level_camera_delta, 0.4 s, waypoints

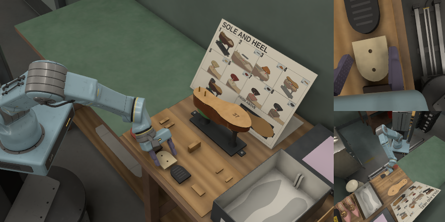R -25 1048 754, 40 77 -50, -78 0 -63, 61. Base. Camera 1073, 0 73 68, 100 0 0

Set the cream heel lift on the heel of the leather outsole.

R500501500500499500490 B500500500
